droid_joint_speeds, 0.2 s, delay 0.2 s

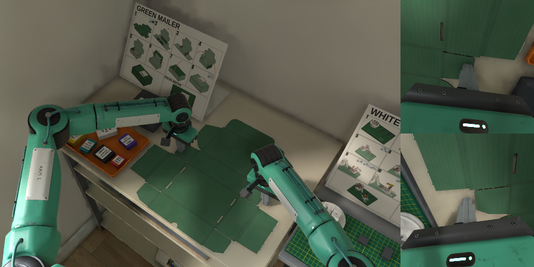R joints 92 8 -100 68 92 -88 60, 675 -6 813, 0 -13 -99, 0 99 -13, 0. L joints 99 45 -111 81 98 -77 34, 679 337 815, 1 1 -100, 0 100 1, 0. Torso joints 506. Base. Camera 81 -187 1896, 50 37 -78, 59 -81 0

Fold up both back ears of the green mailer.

[-0.03, 0.26, 0.22, 0.25, 0.07, 0.24, -0.01, 1.00, 0.00, 0.00, 0.00, 0.00, 0.00, 0.00, 0.00, 1.00, 0.000, 0.000, 0.000, 0.00]
